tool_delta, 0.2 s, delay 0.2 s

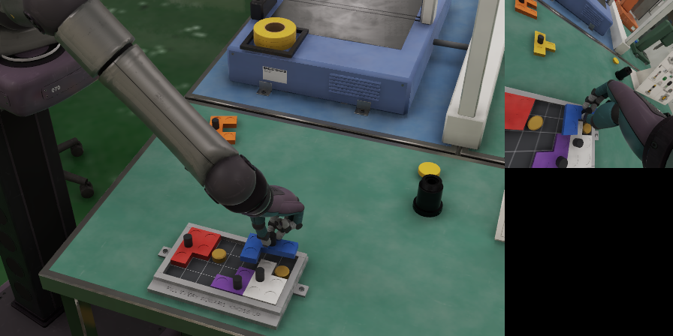R 11 909 921, -1 100 -2, 64 2 77, 7, tips 14 36 125, 22 57 124, 4 59 122, -10 40 66, -21 39 60. Base. Camera 980, -1 63 77, 100 2 0

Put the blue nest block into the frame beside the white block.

R500500507501500499493t500514495i499494498m500494497r500500500l500500500 B500500500
